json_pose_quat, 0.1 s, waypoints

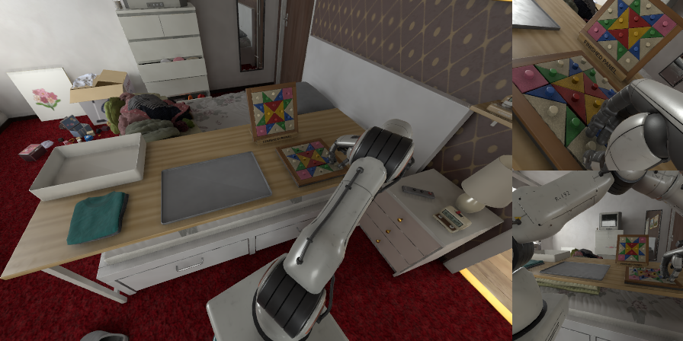R 419 -598 48, 7 4 -100, 99 14 7, 18, tips 21 47 177, 34 86 178, 9 86 178, -14 57 93, -31 57 82. Base. Camera 10 113 728, 60 -35 -72, -50 -86 0
{"arm": {"position": [0.419, -0.598, 0.048], "rotation": [0.014, 0.656, 0.754, 0.037], "gripper": 0.018, "thumb": [0.021, 0.047, 0.177], "index": [0.034, 0.086, 0.178], "middle": [0.009, 0.086, 0.178], "ring": [-0.014, 0.057, 0.093], "little": [-0.031, 0.057, 0.082]}, "base": [0.000, 0.000, 0.000]}

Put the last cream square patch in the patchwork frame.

{"arm": {"position": [0.427, -0.608, 0.110], "gripper": 0.027, "thumb": [0.021, 0.040, 0.177], "index": [0.034, 0.093, 0.178], "middle": [0.009, 0.093, 0.178], "little": [-0.031, 0.056, 0.084]}}
